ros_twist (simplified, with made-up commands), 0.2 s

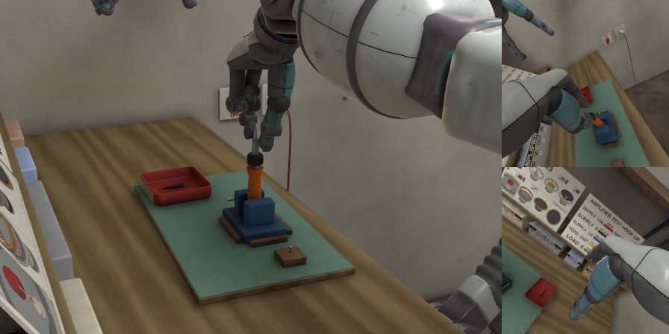R 535 -450 315, 0 0 -100, 100 0 0, 119, tips 21 -14 152, 30 130 154, 6 130 155. L 487 -206 161, 0 -6 -100, 3 100 -6, 12, tips 22 -35 153, 23 -79 154, 9 -56 83. Camera 963 510 451, -51 -78 -37, -84 54 2

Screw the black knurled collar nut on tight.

right_twist: {linear: {x: 0.000, y: 0.000, z: 0.000}, angular: {x: 0.00, y: 0.00, z: 0.00}}
right_gripper: {position: 0.119}
right_thumb: {thumb_x: 0.000, thumb_y: 0.000, thumb_z: 0.000}
right_index: {index_x: 0.000, index_y: 0.000, index_z: 0.000}
right_middle: {middle_x: 0.000, middle_y: 0.000, middle_z: 0.000}
left_twist: {linear: {x: -0.006, y: -0.006, z: 0.053}, angular: {x: 0.15, y: 0.01, z: 0.00}}
left_gripper: {position: 0.016}
left_thumb: {thumb_x: 0.000, thumb_y: 0.000, thumb_z: 0.000}
left_index: {index_x: 0.000, index_y: 0.000, index_z: 0.000}
left_middle: {middle_x: 0.000, middle_y: -0.003, middle_z: 0.016}
